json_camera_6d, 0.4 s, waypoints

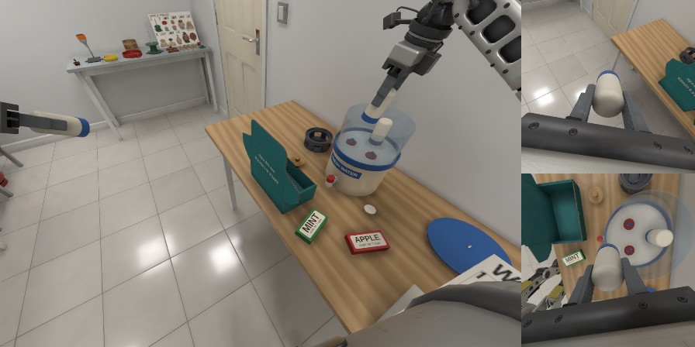R 301 -186 478, -10 60 79, 78 -44 44, 41. L -427 -101 390, 17 -9 98, 97 17 -15, 41. Base. Camera 578, 0 -69 -73
{"right": {"position": [0.301, -0.186, 0.478], "rotation": [-0.614, -0.667, 0.422, 0.782, -0.443, 0.438], "gripper": 0.041}, "left": {"position": [-0.427, -0.101, 0.390], "rotation": [0.150, -0.982, -0.113, 0.974, 0.166, -0.153], "gripper": 0.041}, "base": [0.000, 0.000, 0.000]}

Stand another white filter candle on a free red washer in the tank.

{"right": {"position": [0.361, -0.162, 0.529], "rotation": [-0.515, -0.628, 0.584, 0.857, -0.372, 0.355], "gripper": 0.031}, "left": {"position": [-0.427, -0.101, 0.390], "rotation": [0.150, -0.982, -0.114, 0.974, 0.166, -0.153], "gripper": 0.031}, "base": [0.000, 0.000, 0.000]}
